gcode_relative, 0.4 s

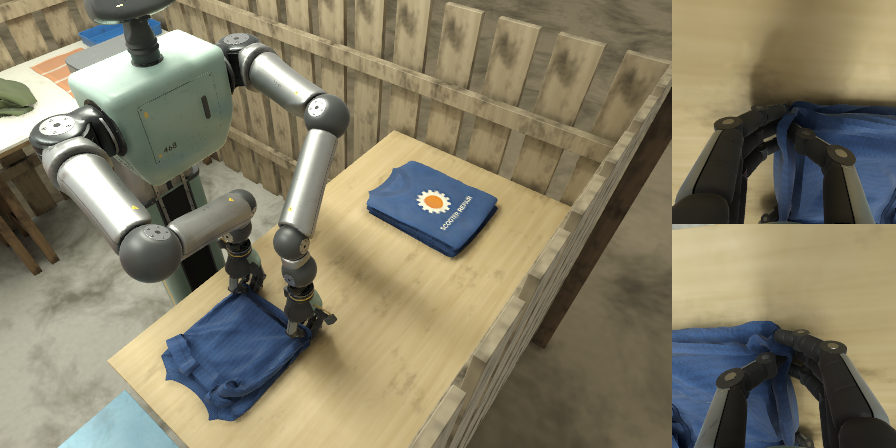R 315 -64 26, -1 -5 -100, 0 100 -5, 1, tips 0 -5 141, 23 -1 142, 0 14 148, -23 6 145. L 522 -60 27, 1 -4 -100, -1 -100 4, 5, tips 0 10 143, 23 -7 144, 0 -13 146, -23 -8 145. Base. Camera 996 -473 1056, -45 52 -72, 77 64 -2

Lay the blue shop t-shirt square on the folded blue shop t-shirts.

T1 G91 G1 X-0.2 Y-3.9 Z16.5 A0.0 B0.0 C0.0 S0.0
T2 G91 G1 X1.0 Y-3.6 Z16.7 A0.0 B0.0 C0.0 S0.0
